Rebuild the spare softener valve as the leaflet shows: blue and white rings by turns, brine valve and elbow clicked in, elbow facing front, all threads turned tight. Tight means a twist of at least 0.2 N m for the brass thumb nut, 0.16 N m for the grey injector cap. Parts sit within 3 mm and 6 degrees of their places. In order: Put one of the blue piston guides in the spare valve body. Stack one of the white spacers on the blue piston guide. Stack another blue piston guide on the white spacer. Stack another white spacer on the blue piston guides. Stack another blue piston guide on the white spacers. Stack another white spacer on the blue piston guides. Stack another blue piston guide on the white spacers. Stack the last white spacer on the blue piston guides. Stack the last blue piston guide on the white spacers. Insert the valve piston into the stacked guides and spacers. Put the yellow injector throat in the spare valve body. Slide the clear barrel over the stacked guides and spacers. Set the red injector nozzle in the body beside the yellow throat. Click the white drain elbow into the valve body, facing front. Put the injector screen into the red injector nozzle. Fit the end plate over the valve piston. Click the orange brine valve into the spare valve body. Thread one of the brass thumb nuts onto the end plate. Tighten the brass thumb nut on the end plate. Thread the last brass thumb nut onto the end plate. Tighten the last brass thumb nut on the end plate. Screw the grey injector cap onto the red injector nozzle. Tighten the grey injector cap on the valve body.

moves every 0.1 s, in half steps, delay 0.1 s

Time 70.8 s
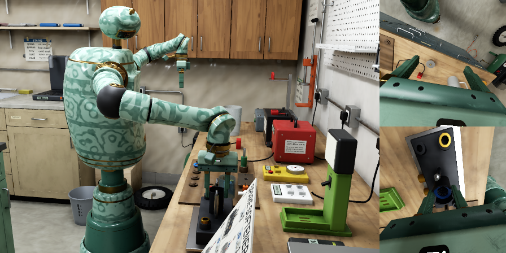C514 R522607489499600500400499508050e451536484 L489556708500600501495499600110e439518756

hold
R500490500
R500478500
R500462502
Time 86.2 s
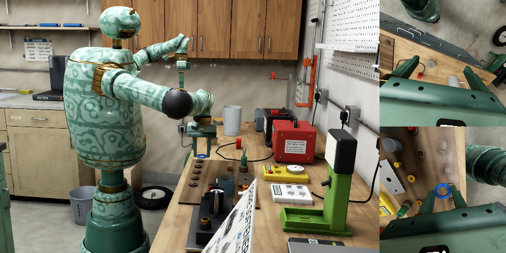C514 R513607579500600501400500509041e491542511 L489556708500600500495499600110e438519756

R509476390
R511476390
R510476392
R509476392498500500500
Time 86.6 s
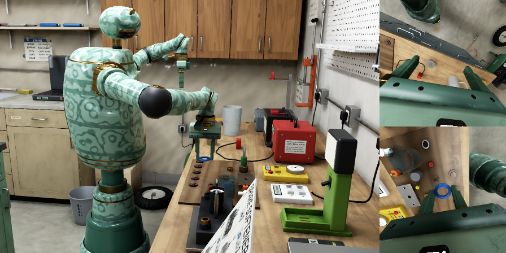C514 R515602556500600501400500509041e476538496 L489556708500600500495499600110e438519756

R509476392
R510476392
R510476392
R510476392
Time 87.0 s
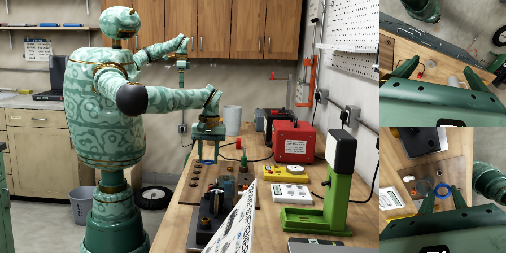C514 R518597533500600500400500509041e462535488 L489556708500600501495499600110e438519756

R510474392
R508474394
R508476394
R509482400
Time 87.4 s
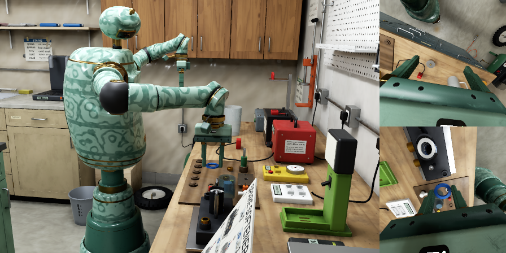C514 R520592511500600500400500509041e452533485 L489556708500600501495499600110e439519756

R509492410
R508518432
R506540456
R502544478
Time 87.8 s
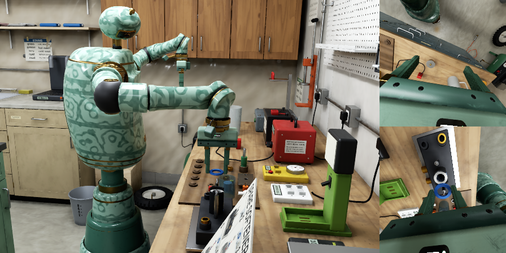C514 R522591492500600500400500509041e450533484 L489556708500600501495499600110e439518756

R501534494
R500518502
R500506502
hold
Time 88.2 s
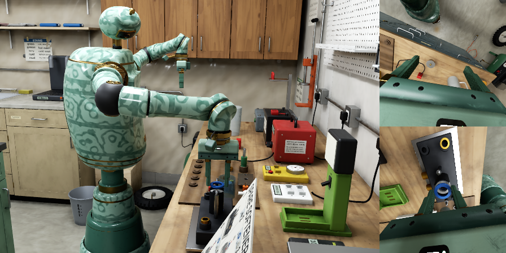C514 R522598489500600500400500509041e450534484 L489556708500600501495499600110e439518756

hold
R498506500
R498514500
R498518500
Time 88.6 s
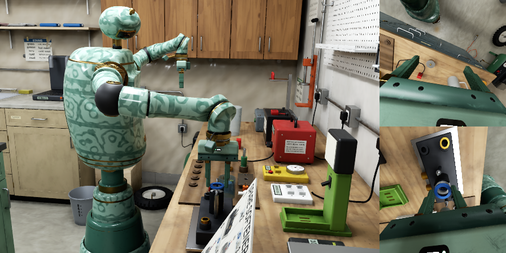C514 R522599489500600500400500509041e450534484 L489556708500600501495499600110e439518756

R500518500
R500514500
R500510500
hold
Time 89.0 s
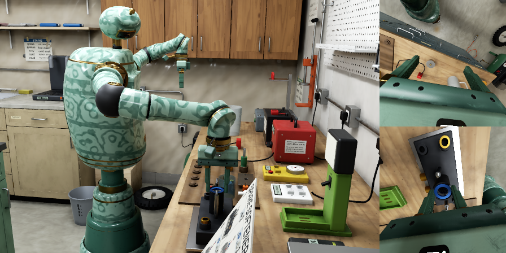C514 R522603489500600500400500509041e451535484 L489556708500600501495499600110e439518756

hold
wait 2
R498502500500500500510
hold
hold
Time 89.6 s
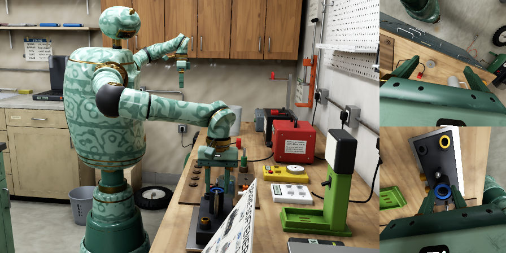C514 R522603489500600500400500509043e451535484 L489556708500600501495499600110e439518756

R500498500
R500490500
R500478500
R501466506
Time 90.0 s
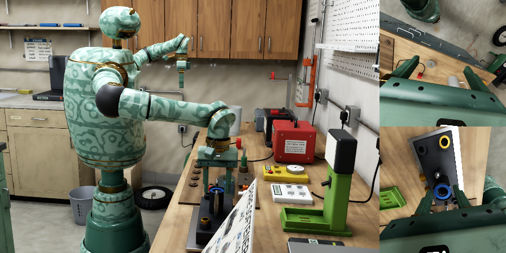C514 R522603489500600500400500509051e451535484 L489556708500600501495499600110e439518756

R505456517500500500497
R512460539
R521478567
R527492588e544498514
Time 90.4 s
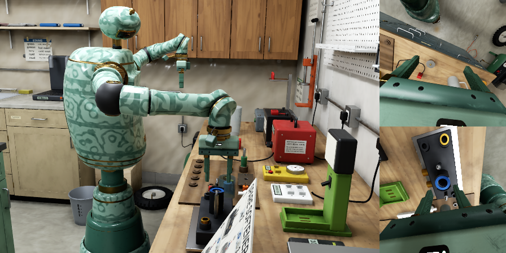C514 R523595493500600500400500509051e451534484 L489556708500600501495499600110e439518756

R532498599e553500519
R533498603e561502525
R533500605502500500495e564504529
R533500605502500500492e565504534
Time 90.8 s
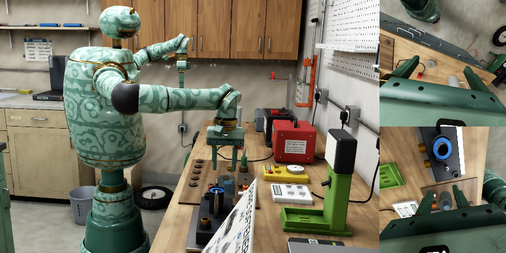C514 R529594513499600499400500509048e462534488 L489556708499600501495499600110e439518756

R530500607e565504538
R532500607e567500544
R533500605
R533500605500500500496
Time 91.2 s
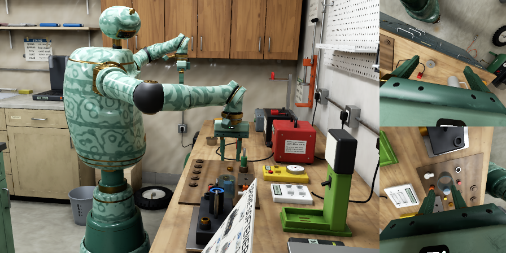C514 R536594535499600500400499509040e476534496 L489556708500600501495499600110e439518756

R533498605
R533498605500498498497
R531500605
R531500605
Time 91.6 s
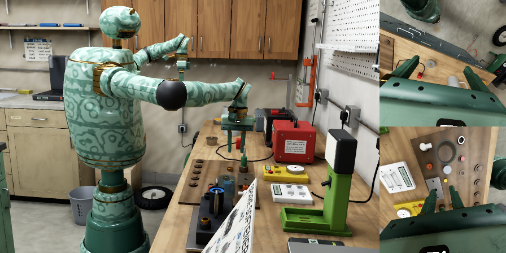C514 R544594557499600499400499508033e490534509 L489556708500600501495499600110e439518756

R533500605
R533500603502500500496
R531500603
R527506590
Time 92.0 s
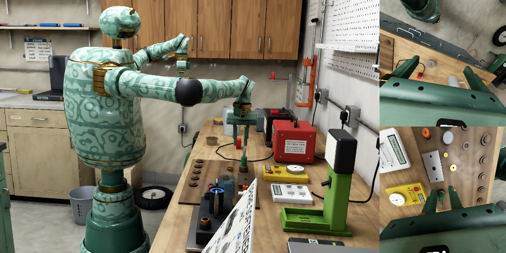C514 R551594580499600499400499508029e502535527 L489556708500600501495499600110e439518756

R521516569
R513526541
R505530517
R501524504500500498497
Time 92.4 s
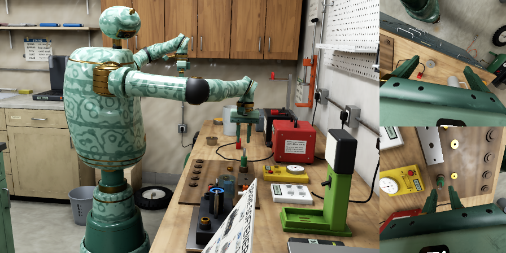C514 R555597595499600500400499508029e506537542 L489556708500600501495499600110e439518756

hold
R500502498
hold
hold
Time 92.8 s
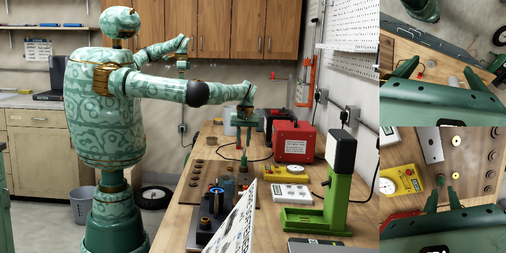C514 R556601596499600500400499508026e506539543 L489556708500600501495499600110e439518756

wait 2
R504510501
R510520500500502500497
R508532501
R502540500
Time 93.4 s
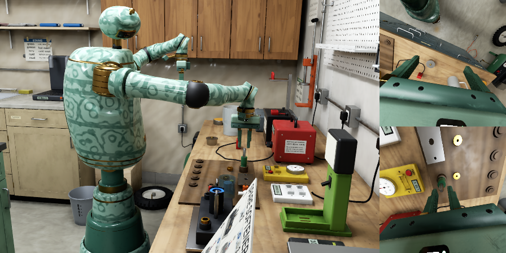C514 R557603595499600500400499509023e507540544 L489556708500600501495499600110e439518756

R500536500
R500522500
R500510500
hold
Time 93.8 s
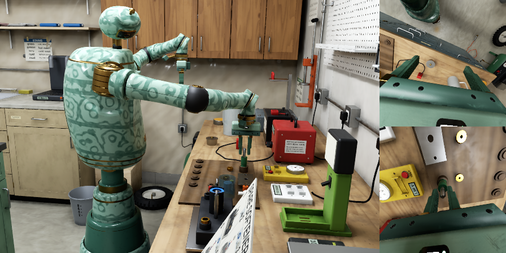C514 R557610596499600500400499509023e506544546 L489556708500600501495499600110e439518756

hold
R498498500500500498485
hold
R498500500500500500500
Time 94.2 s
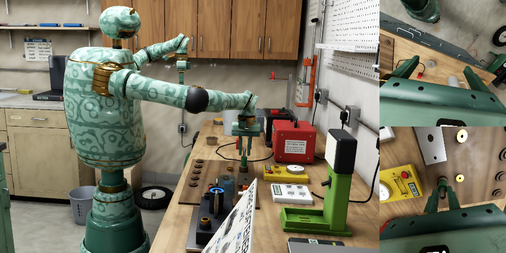C514 R557610596500600500400500509014e506544545 L489556708500600501495499600110e439518756

hold
hold
hold
R500486500
R500472500
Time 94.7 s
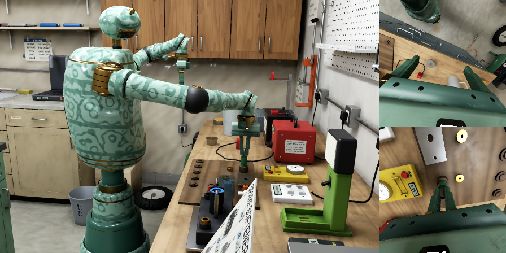C514 R557610596500600500400500509012e506544545 L489556708500600501495499600110e439518756

R500454500
R497442495
R493428483
R488424465
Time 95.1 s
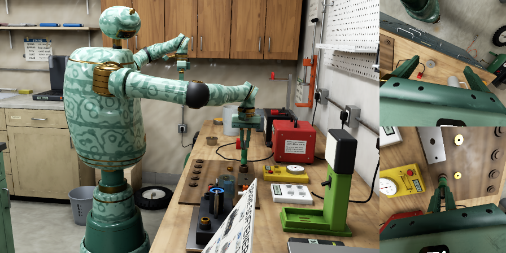C514 R557600595500600500400500509012e506540544 L489556708499600501495499600110e439518756

R478438437
R470456414
R467468399e463476408
R465474395
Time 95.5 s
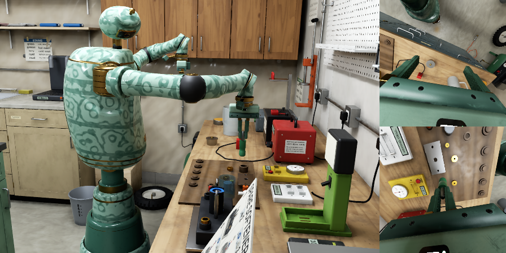C514 R552588581500600500400500509012e503533531 L489556708499600500495499600110e438518756

R463476394
R464476392
R464476392
R464476392
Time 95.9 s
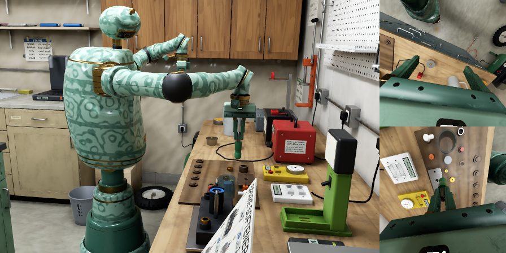C514 R545583559500600500400500509012e492530512 L489556708499600500495500600110e438518756

R464476392
R464476392
R464476392
R462476392
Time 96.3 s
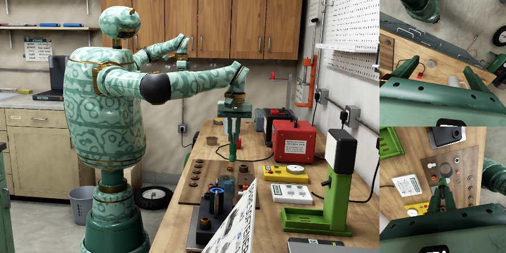C514 R537578536500600500400500509012e479528498 L489556708499600500495499600110e438518756

R463476394
R463478394
R464478392
R464478392
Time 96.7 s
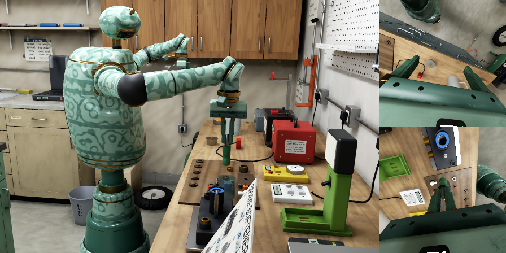C514 R530574514500600500400500509012e465528489 L489556708500600501495499600110e438518756

R465480399
R467490407
R476516429
R486538453
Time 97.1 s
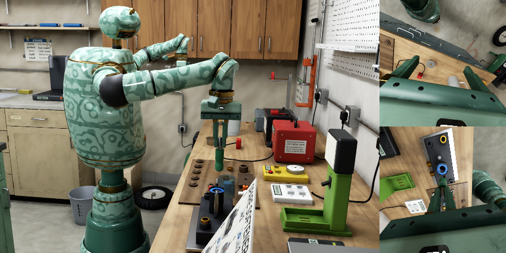C514 R523571493500600500400500509012e453528485 L489556708500600501495499600110e438518756

R494544479
R497534493
R498518500
hold
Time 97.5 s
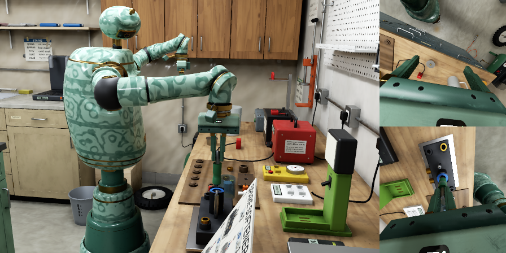C514 R522579489499600500400499509012e450530484 L489556708499600501495499600110e438518756

hold
hold
R500508500
R500516500
R500520500498498500500
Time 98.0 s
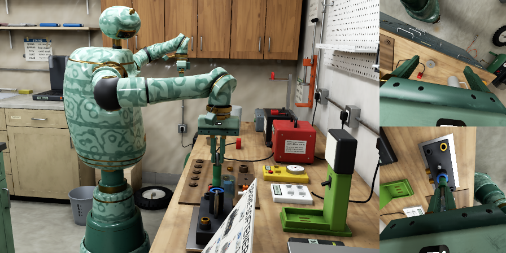C514 R522581489499600500400499509012e450530484 L489556708500600501495499600110e439518756

R500520500
R500520500500500500500
R500520500
R500524500
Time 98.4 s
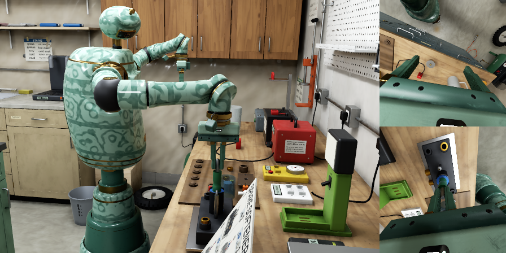C514 R522585489499600500400500508012e450531484 L489556708500600501495499600110e439518756

R498526500
R498528500
R500528500
R500526500
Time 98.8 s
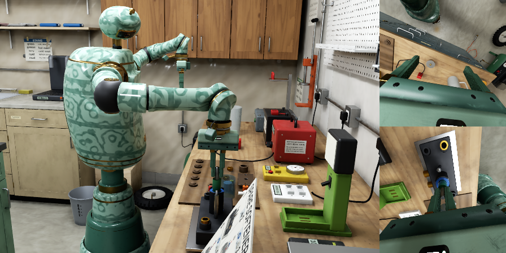C514 R522591489499600500400499508012e450532484 L489556708500600501495499600110e439518756

R500526502
R498526500
R498524500
R500520500
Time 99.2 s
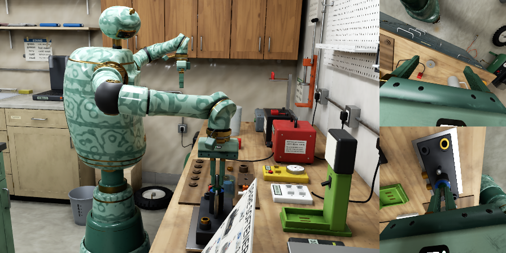C514 R522597489499600500400499508012e450533484 L489556708500600501495499600110e439518756

R500512500
hold
R498500502
hold
hold
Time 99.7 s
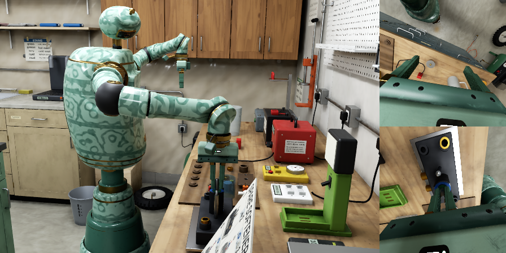C514 R522600489500600500400500508012e451534484 L489556708500600501495499600110e439518756

R500500500500500500510
hold
hold
hold
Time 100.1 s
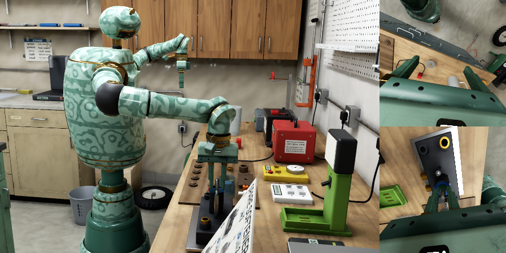C514 R522600489500600500400500509022e451534484 L489556708500600501495499600110e439518756

R500496500
R500486500
R498472500
R498460500
R500456502500502500500
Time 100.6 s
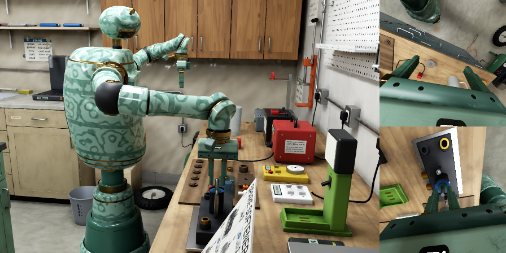C514 R522596489500600500400500508022e450533484 L489556708500600501495499600110e439518756

R501456506500510500500
R504464515500520500500
R508480534500528500500
R515498553500532500500
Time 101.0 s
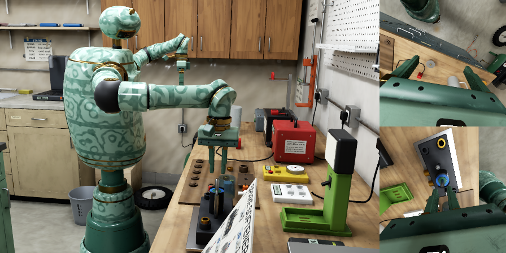C514 R522588491500600500402500519022e450532484 L489556708500600501495499600110e439518756

R520514572500534500500e533494508
R522524583500536500503e538496513
R524526587500538500500
R523528589502538500500
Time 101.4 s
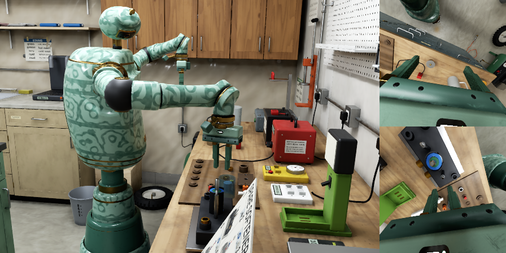C514 R527591507500600499410500543025e456531486 L489556708500600501495499600110e439519756

R523526589502538500500
R524526587502540500500
R523528589500540498500
R523528589500538498500
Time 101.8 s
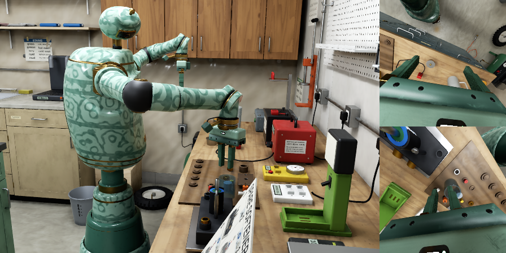C514 R532597525499600499426500567025e468533491 L489556708500600501495499600110e439519756

R523526589502538500500
R524526587502538500503
R524528587500538498500
R522530583500538498500
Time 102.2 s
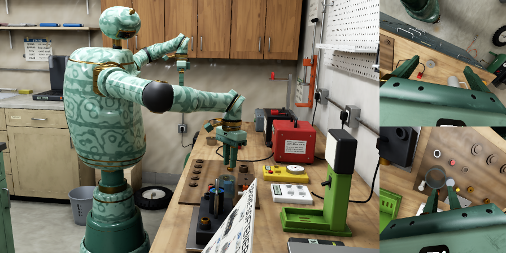C514 R537603544499600499447500585025e480535499 L489556708500600501495499600110e439518756

R518538572500538498500
R515548555500538498500
R508552534502532498500
R504548515502526500500
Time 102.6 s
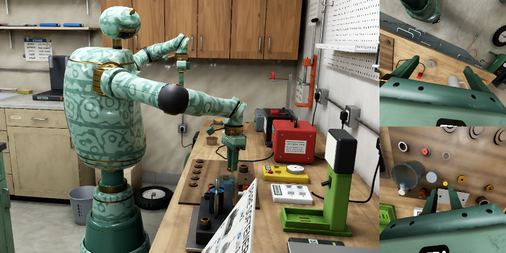C514 R541612558500600499473501596028e490538509 L489556708500600501495499600110e439519756

R502536502500516500500
R500522500
R498510500500502498500
hold
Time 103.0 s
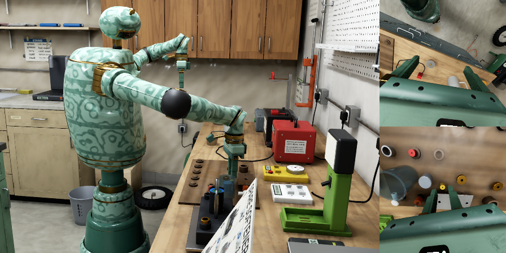C514 R541619559499600499482501598028e492542512 L489556708500600501495499600110e439519756

hold
R500498498
hold
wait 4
R500512498
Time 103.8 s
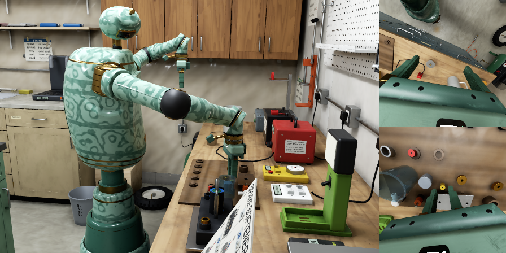C514 R541619559500600499483501598028e491542512 L489556708500600501495499600110e439519756

R498524498502500502495
R498528500
R498522502
R498512500
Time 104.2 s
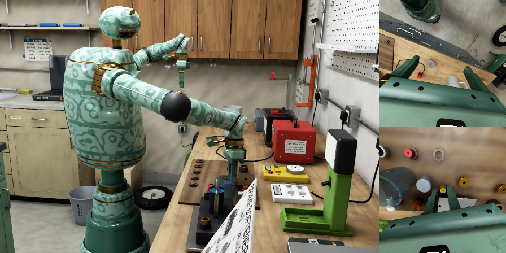C514 R541624559499600500483500598023e491544512 L489556708500600501495499600110e439519756

hold
hold
R500500500500500500486
hold
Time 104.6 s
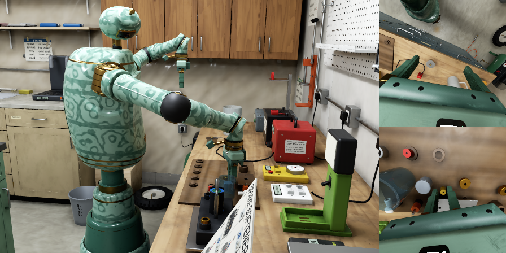C514 R541625559499600500483500598023e491545513 L489556708500600501495499600110e439519756

hold
hold
R500500502500500500495
hold
R498500500500500500504
